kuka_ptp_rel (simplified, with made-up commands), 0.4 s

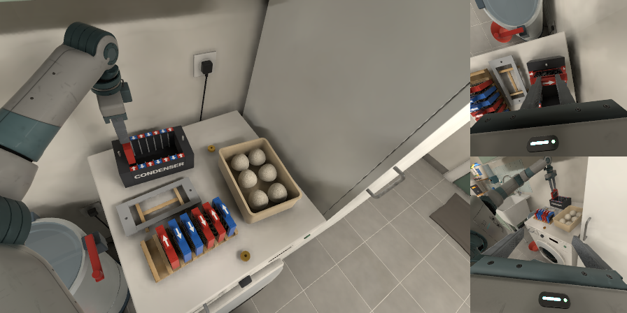R joints 15 65 36 129 -46 86 4, 362 -313 342, 23 87 -43, 85 -40 -34, 128. L joints 94 52 -79 72 85 -102 -47, 694 484 177, 6 3 -100, 92 39 7, 35. Torso joints 660. Base. Camera 241 261 701, 59 -14 -79, -4 -99 14

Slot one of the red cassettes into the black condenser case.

R: PTP_REL {A1 0.01, A2 0.02, A3 -0.05, A4 -0.02, A5 -0.01, A6 -0.02, A7 -0.02}
L: PTP_REL {A1 -1.64, A2 0.25, A3 0.04, A4 0.34, A5 0.07, A6 0.99, A7 0.17}
L: GRIP(24.0)
